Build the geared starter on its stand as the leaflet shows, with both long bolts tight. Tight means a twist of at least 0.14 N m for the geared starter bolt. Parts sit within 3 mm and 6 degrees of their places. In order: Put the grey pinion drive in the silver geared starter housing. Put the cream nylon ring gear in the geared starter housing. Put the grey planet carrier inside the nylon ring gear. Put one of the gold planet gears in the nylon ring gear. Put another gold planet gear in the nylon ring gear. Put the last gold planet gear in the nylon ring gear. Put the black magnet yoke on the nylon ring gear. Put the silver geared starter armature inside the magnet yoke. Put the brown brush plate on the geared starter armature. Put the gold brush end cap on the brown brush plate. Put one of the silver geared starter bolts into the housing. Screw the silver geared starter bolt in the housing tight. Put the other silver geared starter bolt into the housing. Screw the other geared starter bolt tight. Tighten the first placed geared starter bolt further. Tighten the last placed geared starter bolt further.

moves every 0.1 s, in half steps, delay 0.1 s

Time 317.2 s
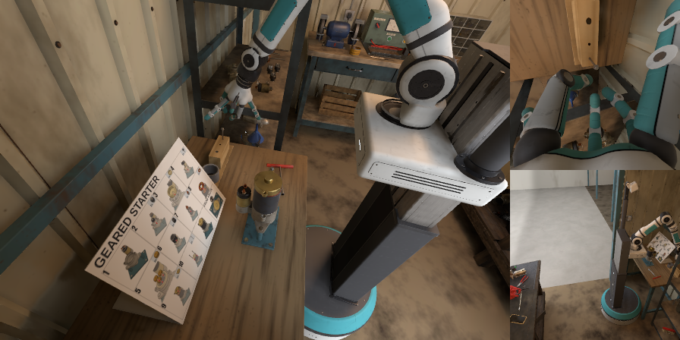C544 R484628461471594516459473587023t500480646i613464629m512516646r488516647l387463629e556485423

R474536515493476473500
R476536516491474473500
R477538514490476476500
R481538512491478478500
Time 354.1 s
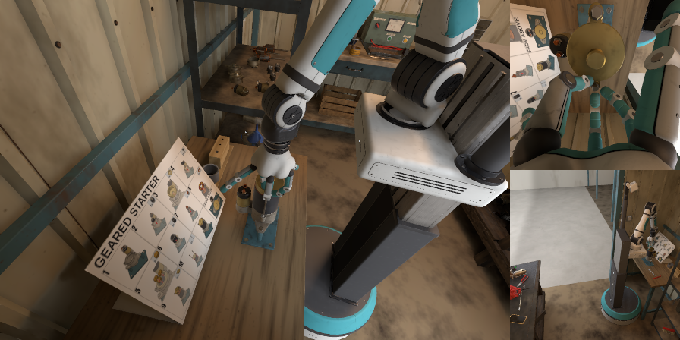C544 R518621357501600500553499415019t500482647i612464630m510514646r490514646l387464629e570473379

R503498501501396502500
R503498501501396502500
R503498501500398500500
R501500502500424500500
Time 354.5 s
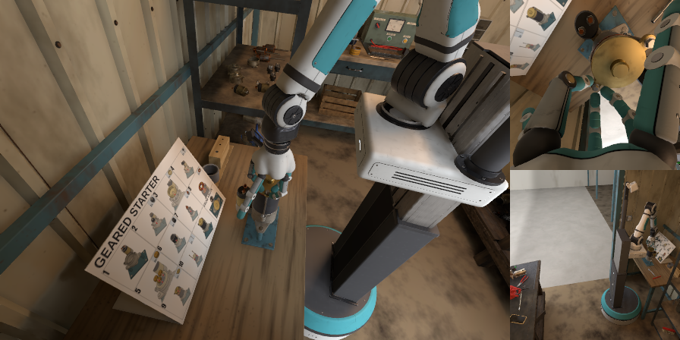C544 R518621357500600500597500477019t500482647i612464630m510514646r490514646l387464629e570473379

R501504502500464500500
R503504503
R503502501
Rm501502501
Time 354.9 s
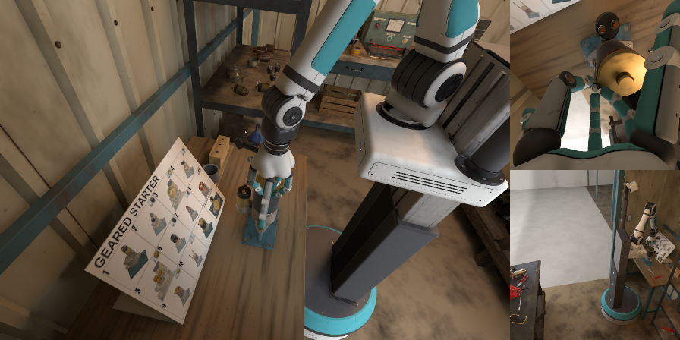C544 R518621357500600500599499513018t500482647i612464630m510513646r490514646l387464629e569474379

hold
Rt500501500i503499497m499500501r500499501
Rt500509498r504494497
Rt500510497m497497500r505493496
Rt500510496i503499497m496495497r505493496
Rt500511495r505493496
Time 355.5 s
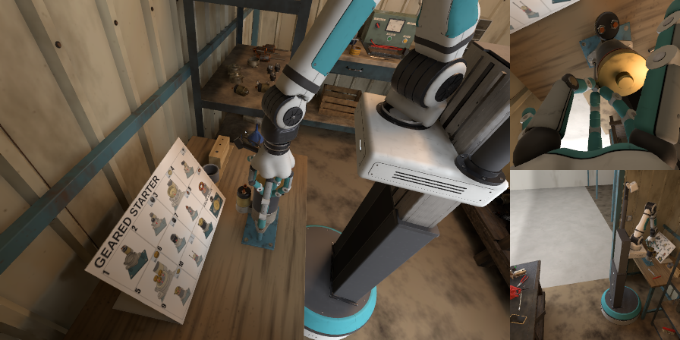C544 R518621357500600501599499512010t500488646i613463629m509512646r493510644l387464629e569474378

Rt500511495i503499497m497496497r504493495
R503500503i503499497r504493495
Rm496495497
Ri503499497
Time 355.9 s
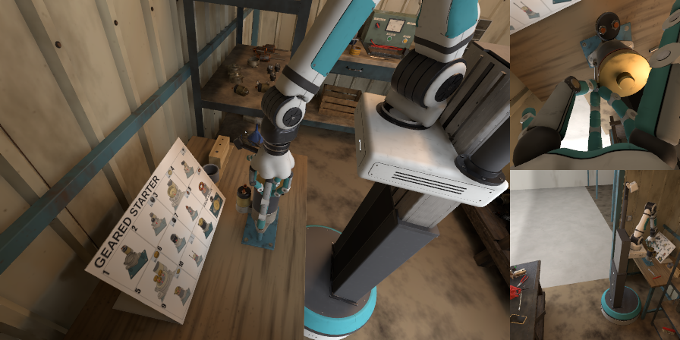C544 R517622357500600500599500512007t500491646i616462626m508511645r494510644l387464629e569474378

hold
hold
R503500503500544500500
R503500503500588500500
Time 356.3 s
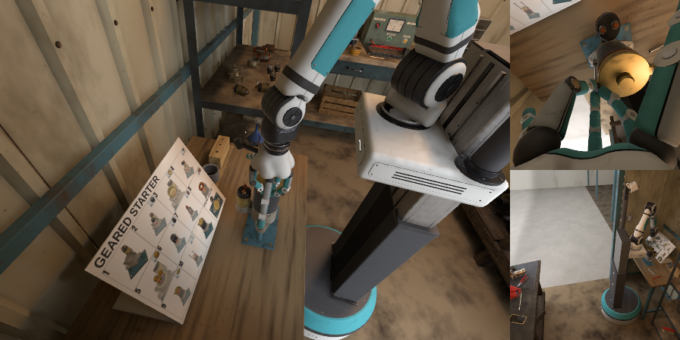C544 R517621357500600500599500512006t500491646i619461623m508511645r493510644l387464629e569474378

R503500503500604500500
R503500503500604500500
R505500502500604500500
R504500500500604500500
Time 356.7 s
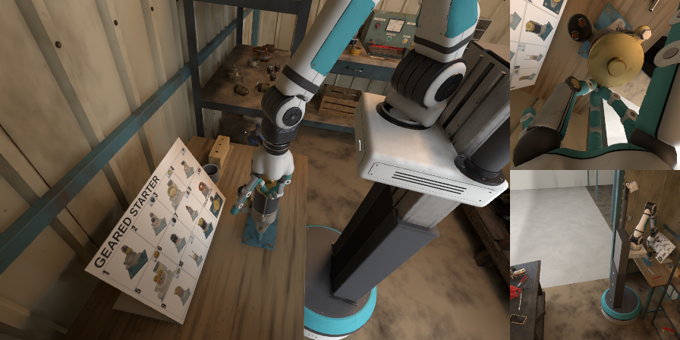C544 R517622357500600500583500445006t500491646i619461623m508511645r493510644l387464629e569474379

R504500500500604500500
R505502502500604500500i499500502
R510502503499604498500t500508496m493495496r501498499
R512502504499606498500i498501502m490494495r502497498
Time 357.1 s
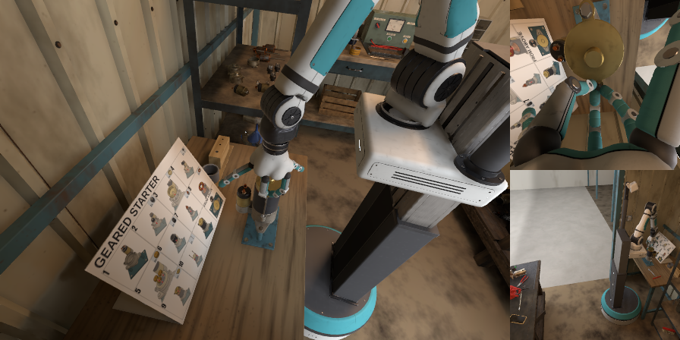C544 R516621357499600500521500402004t500491646i618462623m512511646r496505641l387464629e569474379

R517502504499606498500i498501502m495494496
R520502501498604496500i498501502
R523502497498604496500i498501502
R516502496499606498500t500506496i498501502
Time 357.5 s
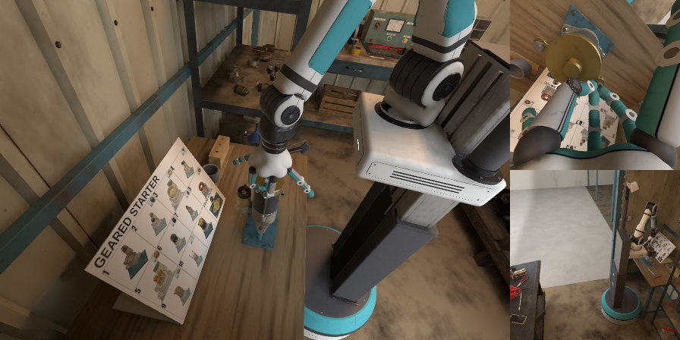C544 R516621358499600500446499416000t500493645i615463627m506510644r496503640l387464629e570473379

R507502495499606498500t500504497
R504502494499604498500i498500501
R504502494497604499500
R501502493498604501500t500505498m501494498
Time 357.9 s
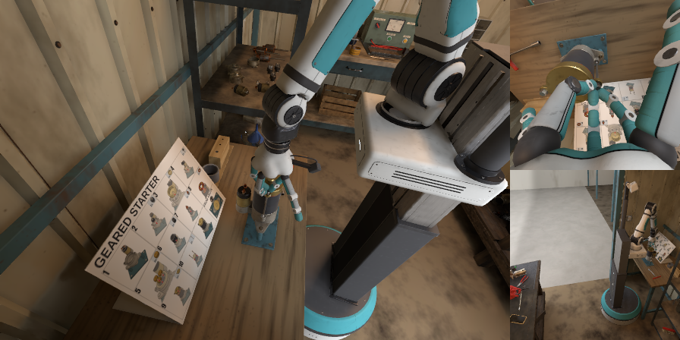C544 R518621358500600501402500479002t500491645i613464629m503512644r494503640l387464629e570473379

R500502494498604501500
R499500492499604503500
R497500493499604503500
R496500495498602501500
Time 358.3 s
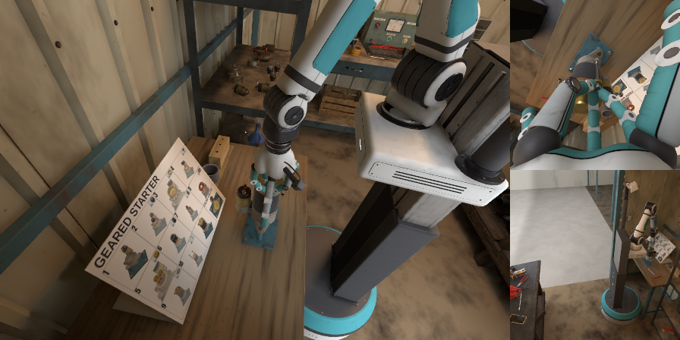C544 R519622358500600501416500554002t500491646i611464630m503512644r494502640l387464629e570473379

R494500496498602501500t500504498
R492500497501604502500
R493500499501604502500
R491500499499604503500m499494498
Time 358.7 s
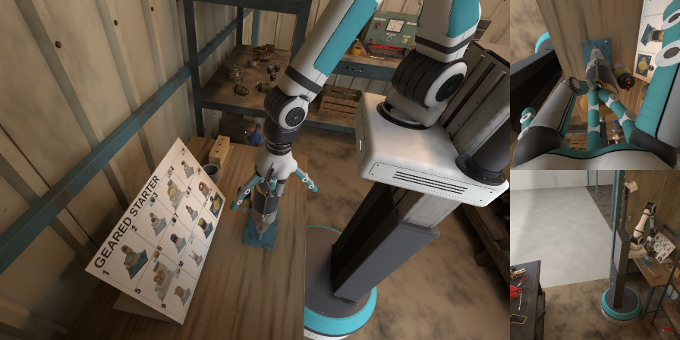C544 R519622357501600501478499598002t500491646i611464630m504512644r495502640l387464629e570473378

R492500501499604503500m498494497
R493500503499604503500
R493500505500604500500
R493500505500576500500
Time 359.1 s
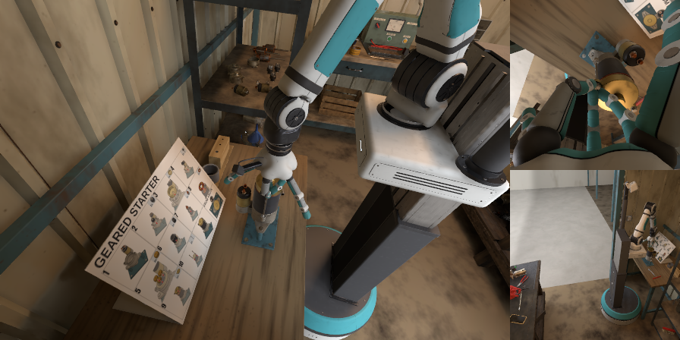C544 R519621356500600500553500585002t500490646i611464630m503511644r494502640l387464629e570473378

R494502507501534502500
R497500508501508502500m499494497
Rm499494497
Rt500504497m498495497
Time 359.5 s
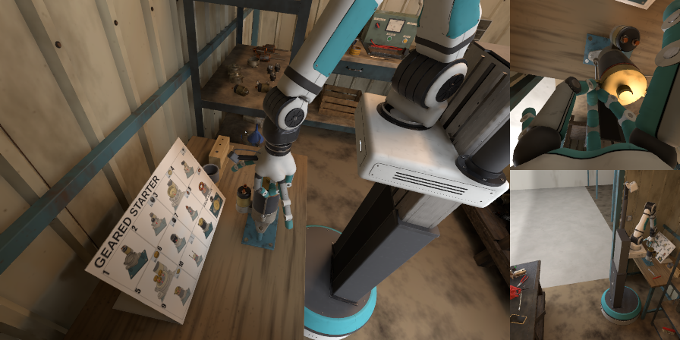C544 R518621356500600500579500561003t500490647i611464630m502512644r493502640l387464629e570473378

R497498508t500502499i501500500m499497499r502500499
R497496508t500501500i500501500m501500500r500501500
R498494505t500501500i499500500m501501500
Rt500500499m502501500r501502500
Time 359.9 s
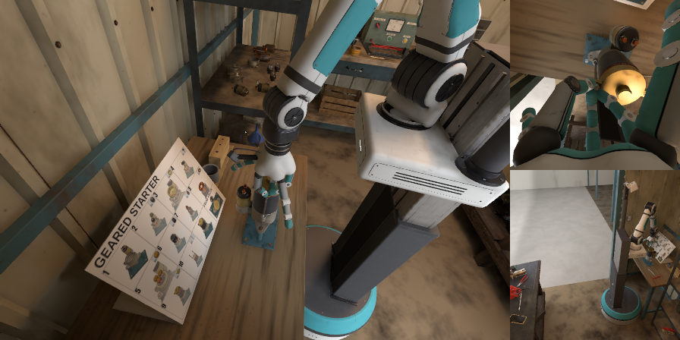C544 R518621356500600500579500561005t500488647i612464629m501512644r491501640l387464629e570473379

Rt500500499
Rt500499499m502502500r502502499
Rt500497499m502503500r501504499
Rm501502500r501505499
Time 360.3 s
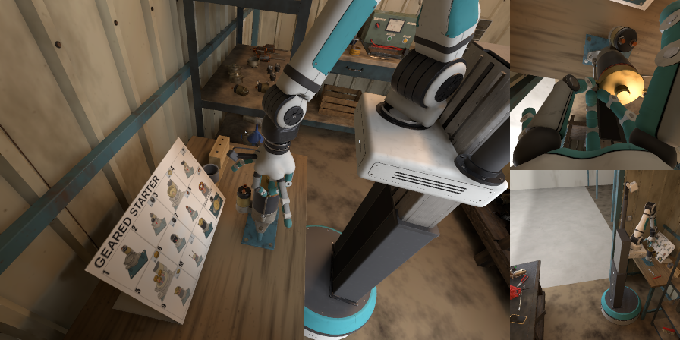C544 R518621357500600501579499561009t500487647i608464631m503513644r490503641l387464629e570473379

R501498502m500500501r499503501
Rt500497500i502500499m503499502r498505504
Ri501500501m504500502r499506505
R503498501500472500500i503499498m505500501r499506504
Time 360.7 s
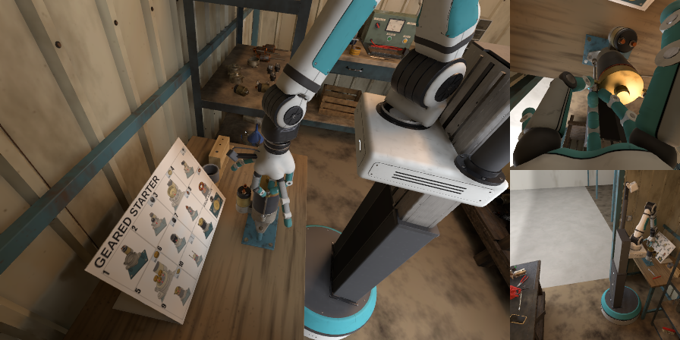C544 R518621357500600501579499561015t500483646i610464630m506514645r490510643l387464629e570473379

R503498501500430500500i502499499m504501501r500504503
R501498502500404500500
R501498502500398500500i501500499
R503498501500396500500r500501500
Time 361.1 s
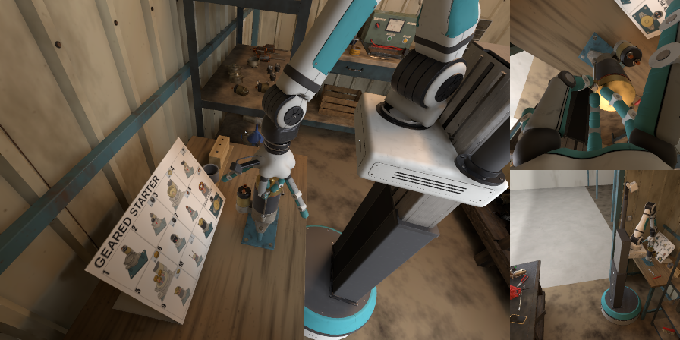C544 R518621357500600501537499593019t500482646i613463629m510515646r489514646l387464629e570473379

R503498501500396500500r500501500
R503498503500396500500
R503498503500396500500
R501498502500396500500
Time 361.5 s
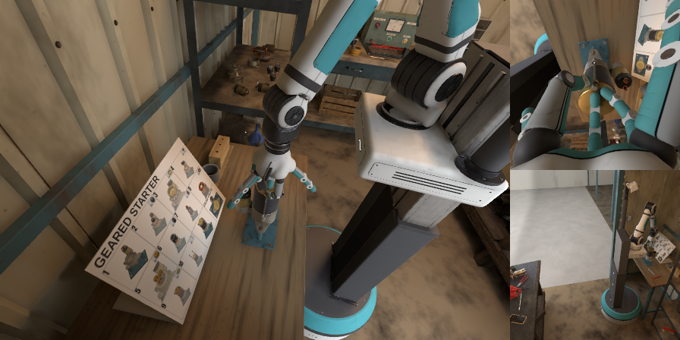C544 R518621357500600501461499592019t500482646i612463629m510515646r490514646l387464629e570473379

R501500502499396498500
R503500501499396498500
R503498501500398500500
R503498501498398501500
